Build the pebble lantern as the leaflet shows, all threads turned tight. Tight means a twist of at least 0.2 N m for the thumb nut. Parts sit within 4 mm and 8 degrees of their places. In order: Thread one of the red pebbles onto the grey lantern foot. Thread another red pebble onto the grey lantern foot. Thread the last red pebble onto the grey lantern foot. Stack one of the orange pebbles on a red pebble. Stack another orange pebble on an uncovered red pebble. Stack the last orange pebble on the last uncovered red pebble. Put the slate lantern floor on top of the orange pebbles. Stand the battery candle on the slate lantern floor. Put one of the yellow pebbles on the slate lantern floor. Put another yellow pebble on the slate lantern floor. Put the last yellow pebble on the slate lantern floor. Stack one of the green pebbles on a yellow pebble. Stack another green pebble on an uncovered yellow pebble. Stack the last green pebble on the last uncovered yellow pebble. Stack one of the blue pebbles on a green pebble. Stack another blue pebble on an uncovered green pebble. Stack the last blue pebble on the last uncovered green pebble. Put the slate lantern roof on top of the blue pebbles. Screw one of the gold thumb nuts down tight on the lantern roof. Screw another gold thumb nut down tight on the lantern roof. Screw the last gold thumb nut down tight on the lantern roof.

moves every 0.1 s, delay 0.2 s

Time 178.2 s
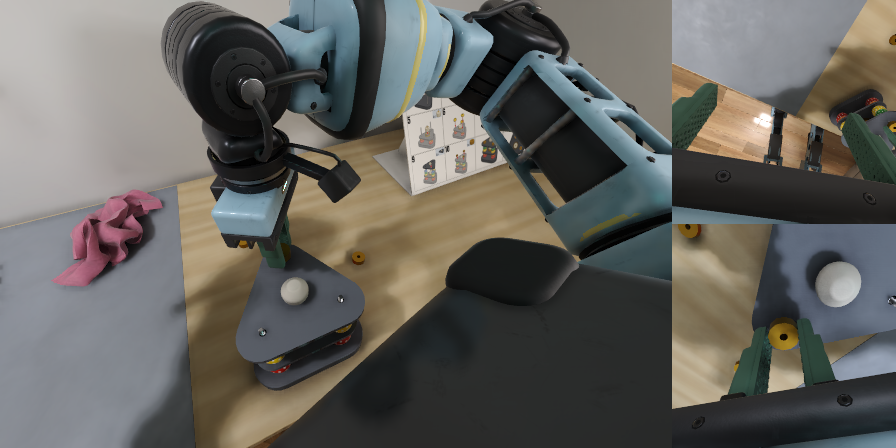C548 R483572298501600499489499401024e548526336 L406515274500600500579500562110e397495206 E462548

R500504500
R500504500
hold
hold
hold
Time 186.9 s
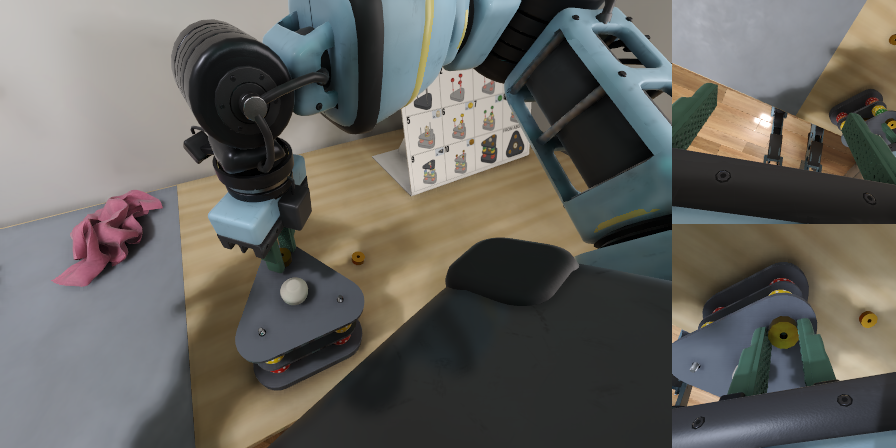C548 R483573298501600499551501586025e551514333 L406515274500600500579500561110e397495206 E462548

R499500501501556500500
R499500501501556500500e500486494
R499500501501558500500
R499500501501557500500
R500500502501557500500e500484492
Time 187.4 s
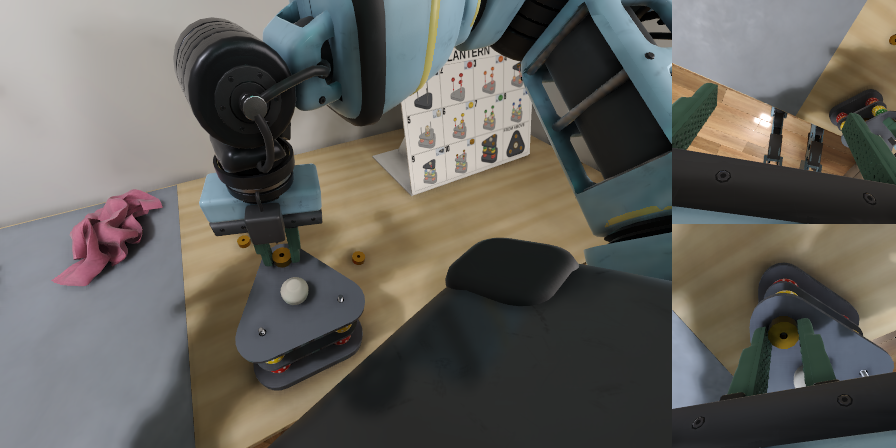C548 R483573298500600499600500495025e552507330 L406514274500600500579500562110e397495207 E462548

R500500502501547500500
R500500502501526499500
hold
R500500501500501500500
hold
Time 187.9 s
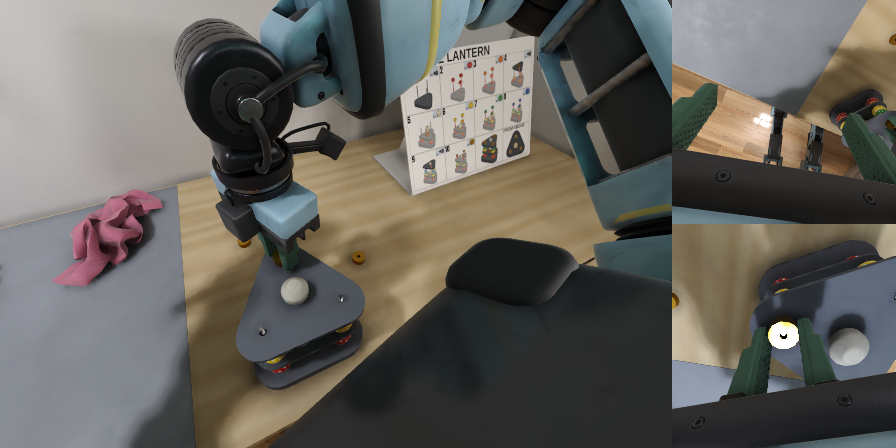C548 R483573298500600500576500435025e551502328 L406514274500600500579500561110e397495207 E462548

hold
R500500501500475500510e500514507
R500500501500451500509
R500501501500443500500
R500500500500443500500
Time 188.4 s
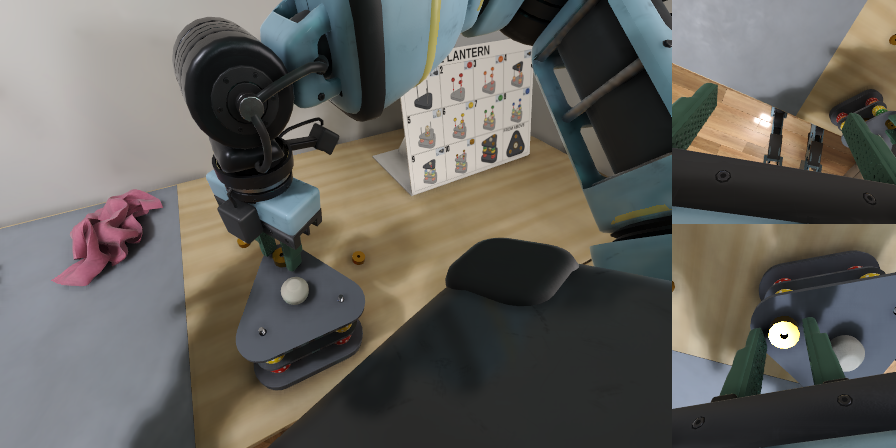C548 R483573298500600499594500466034e551506330 L406514274500600500579500562110e397495206 E462548

R501500499500442499500
R500500500500443500500
R500500500500443500500
R500501500500443500500e498510503
R500501500500442500500
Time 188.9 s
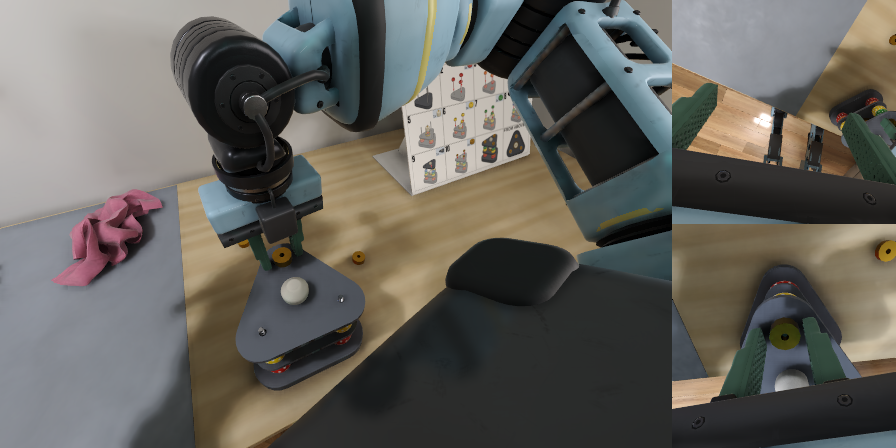C548 R483573298500600500574500567034e551515333 L406514274500600500579500562110e397495206 E462548

R500500500500443500500
R500500500499443499500e499509503
R500500500500443499500
R500500499500445500500e499504501
R500500500499447500500e500501500
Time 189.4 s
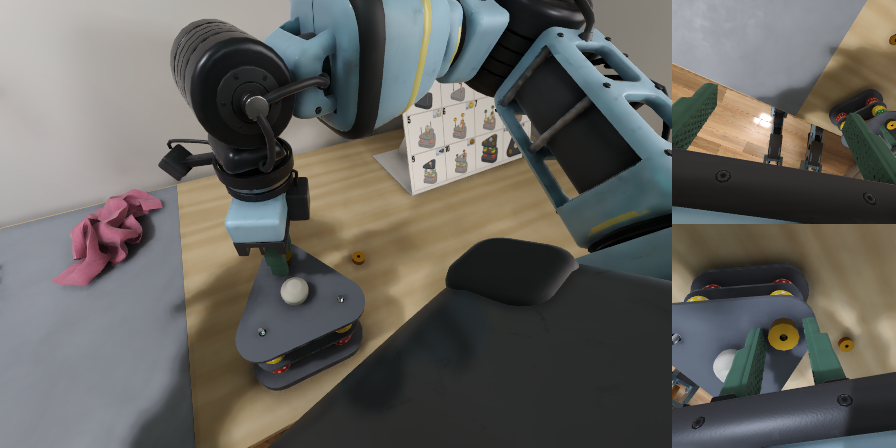C548 R483573298500600500485500599034e550519335 L406514274500600500579500561110e397495206 E462548

R500500500499446500500
R500500500500444500500
R500500500500443500500e499508502
R500500500500443500500
R500500500500443500500
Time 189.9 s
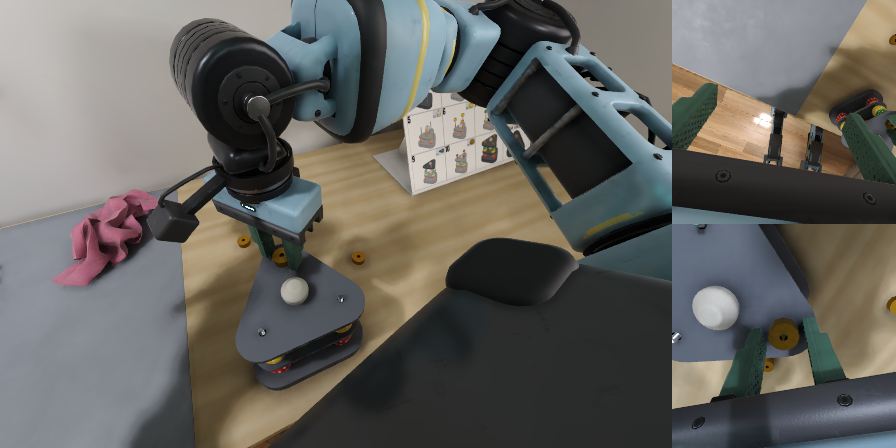C548 R483573298500600500403500525034e549524336 L406514274500600500579500562110e397495206 E462548

R500500500500443499500e498509502
R500500500500443499500
R500500500499443500500
R500501499499443500500e499508501
R500501500500442500500
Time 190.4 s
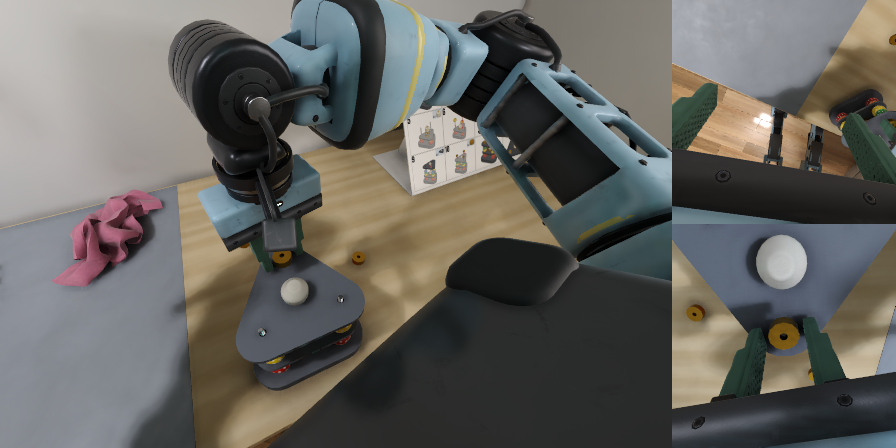C548 R483573298500600499433500426034e548529337 L406515274500600500579500561110e397495206 E462548

R500500500500442500500
R500500500500444500500e497507500
R500500500500462500500
R500500500500485500500
hold
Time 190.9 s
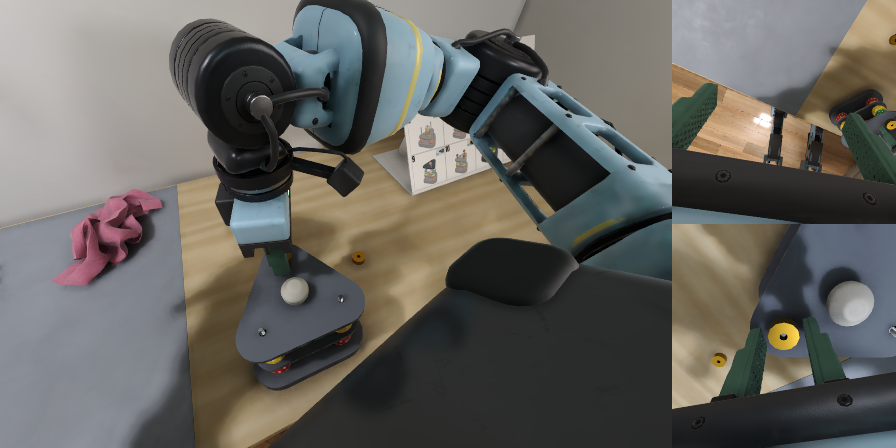C548 R483573298500600500521500402034e548533337 L406514274500600500579500561110e397495206 E462548

hold
R500500500500524500466
R500500500500549500500e501491499
R500500500500557500500
R500500499500558500500
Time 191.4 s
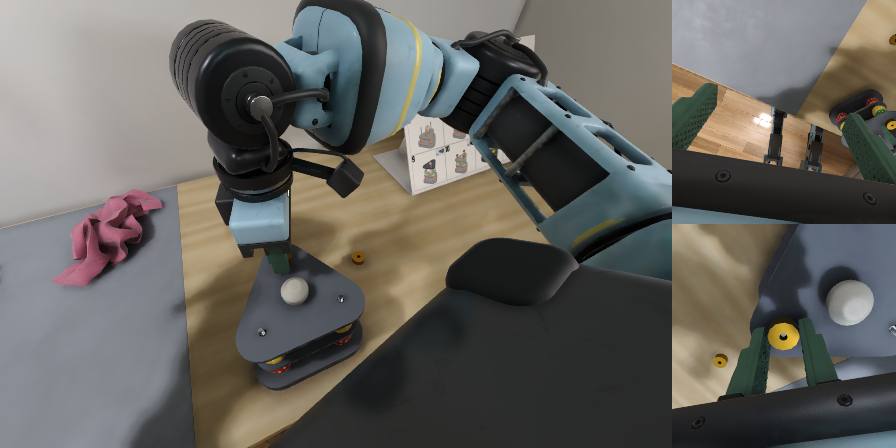C548 R483573298500600500502500400025e547533337 L406514274500600500579500562110e397495206 E462548

R500500499500557500500e501489498
R500500499500558500500
R500500499501557500500
R500500499501558500500e500491498
R500500499500557500500
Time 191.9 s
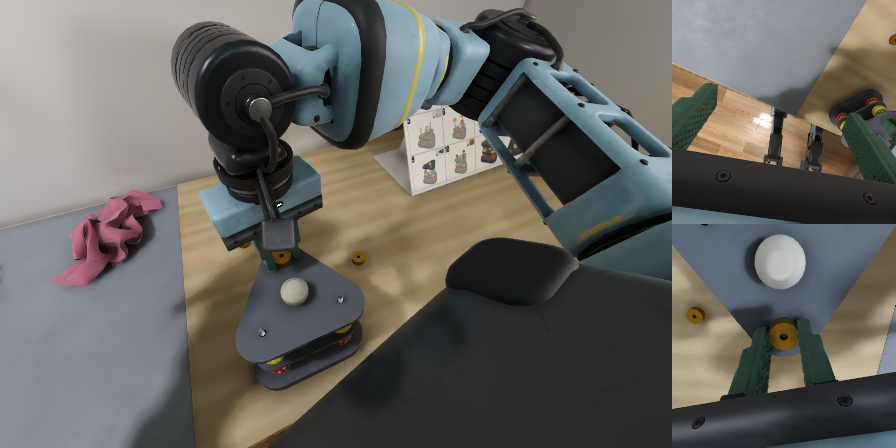C548 R483574298500600500407500463024e549527336 L406515274500600500579500561110e397495206 E462548

R500500499500557500500e500492498
R499500499500557500500
R499500499500558500500e502489498
R499500500500558500500
R499500500500558500500
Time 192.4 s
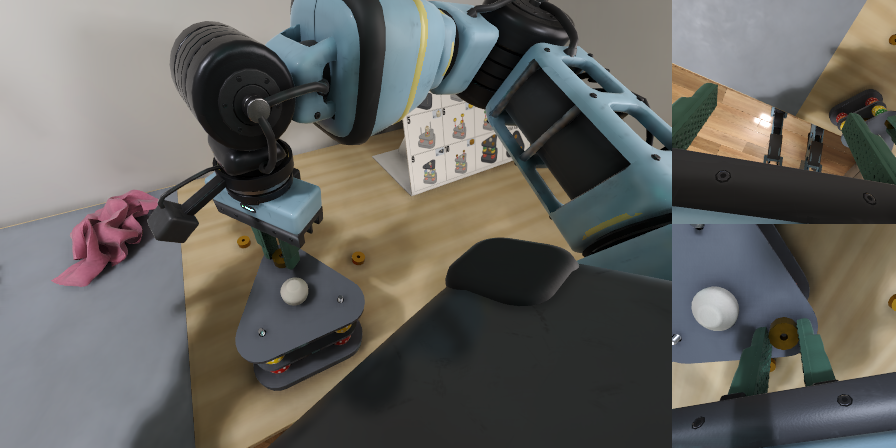C548 R483574298500600500424500565024e549522335 L406515274500600500579500561110e397495206 E462548

R499500500501557500500e502490498
R499500500501557500500
R499500500501557500500e503487497
R499500500501557501500
R499500500501557500500
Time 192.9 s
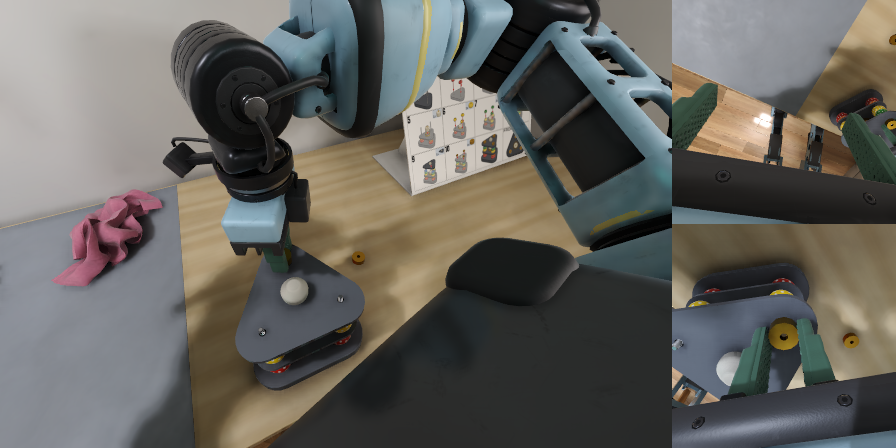C548 R483573298501600499523501597024e550516334 L406514274500600500579500562110e397495206 E462548

R499500500501558500500e500486495
R499500500501558500500
R499500501501558500500
R500500501501557500500e500487494
R500500501501558500500
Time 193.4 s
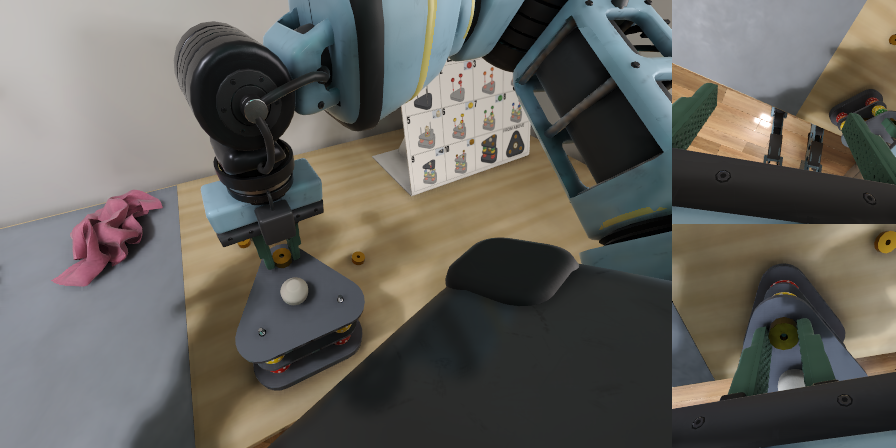C548 R483574298500600499597500524024e551510332 L406515274500600500579500561110e397495207 E462548

R500500501501558500500
R500500501501554500500e499486493
R500500501501533500500
hold
hold
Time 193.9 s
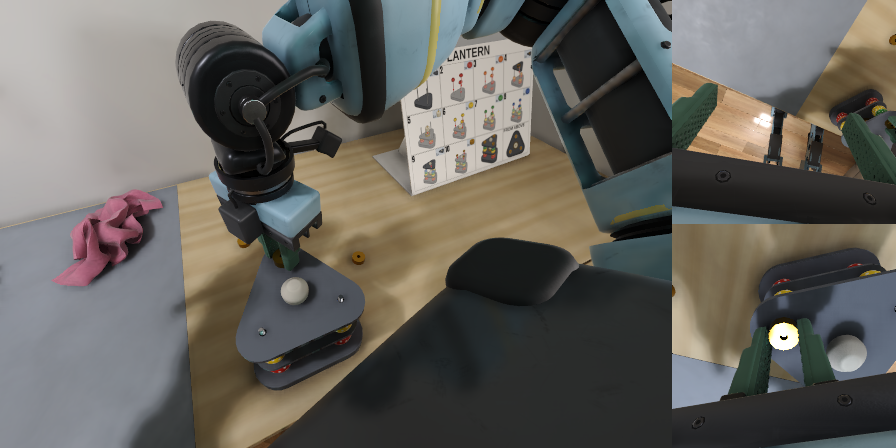C548 R483574298500600499576500436024e552504329 L406514274500600500579500561110e397495207 E462548

hold
R500500501500476500510
R500500501500451499500
R500500500500443499500e498511505
R500500500500442500500
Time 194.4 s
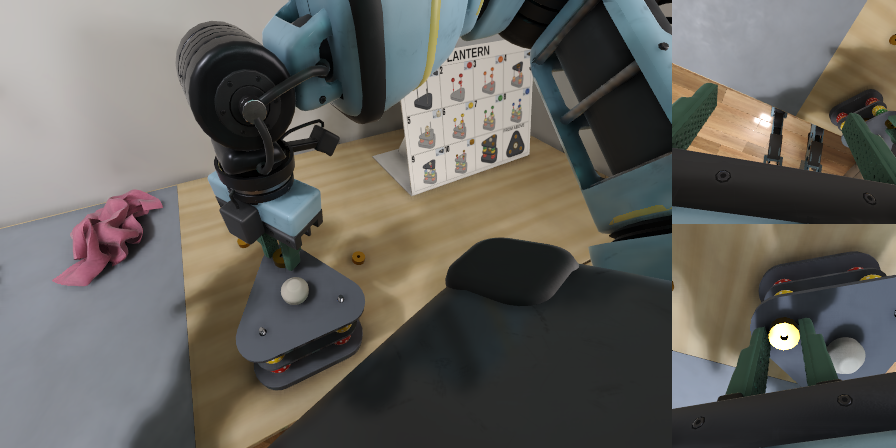C548 R483574298500600499594499466034e551507330 L406515274500600500579500562110e397495206 E462548

R500500500500443500500
R500500500500443500500e499512505
R500500500500443500500
R500500499499442500500
R500501499499442500500e499510503
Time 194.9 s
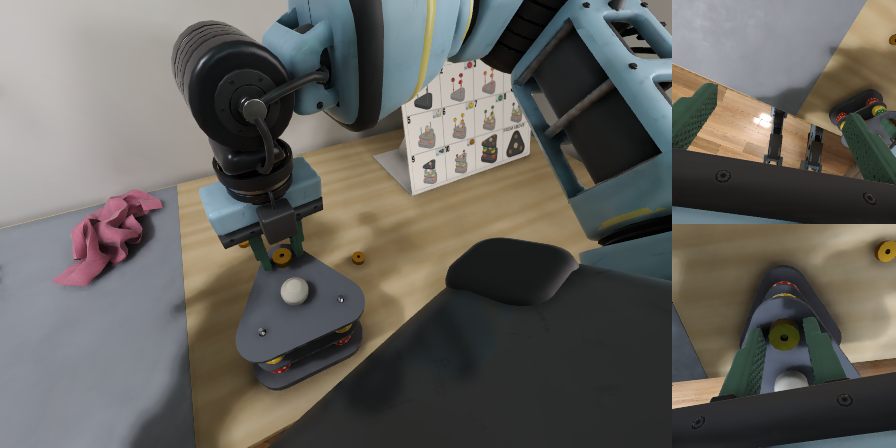C548 R483574298500600500574500568034e551513333 L406514274500600500579500561110e397495206 E462548

R500501500500442500500
R500500500500442500500
R500500500500443500500e499510503
R500500500500444500500
R500500500500443500500
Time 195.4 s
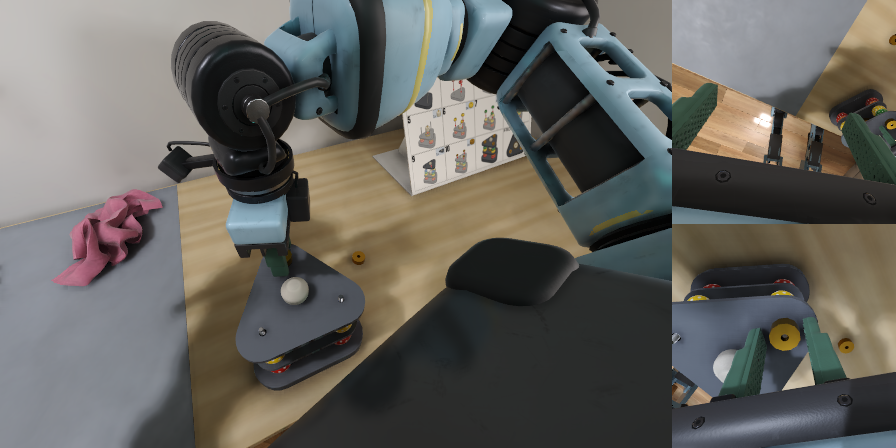C548 R483574298500600500473500596034e550519335 L406514274500600500579500562110e397495206 E462548

R500500500500443499500e498508502
R500500500499442499500
R500500500499442500500
R500500500500443500500e500507502
R500500500500442500500
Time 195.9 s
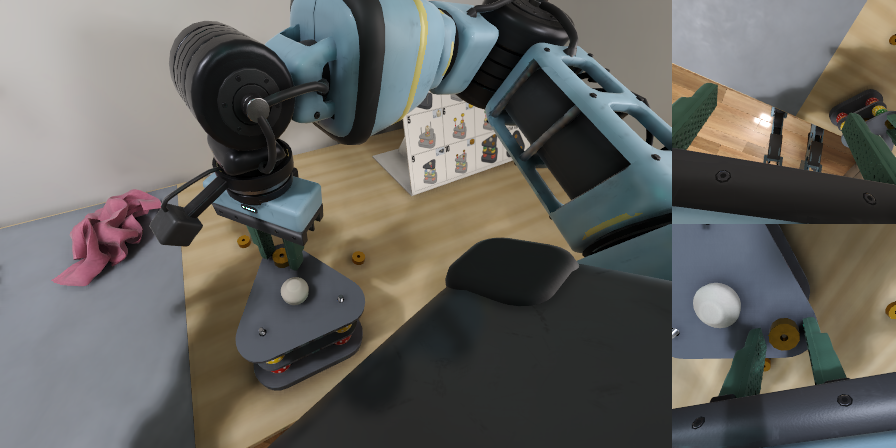C548 R483574298500600499402500520034e549525336 L406514274500600500579500562110e397495206 E462548

R500500499500442500500
R500501500500443500500e499507501
R500500500500443499500
R499500500500443499500
R499500500499443500500
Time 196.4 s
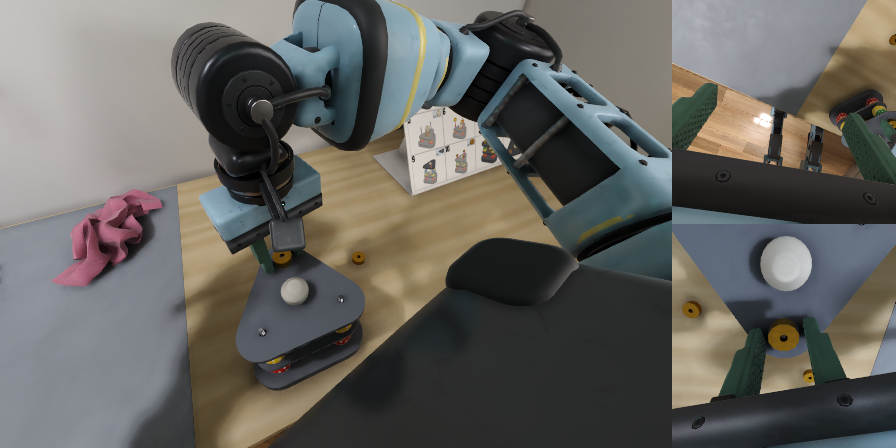C548 R483574298500600500429500429034e549528336 L406514274500600500579500562110e397495206 E462548

R500500500499443500500e500506501
R501500500500447500500
R500500500500466500500
hold
R500500500500498500500
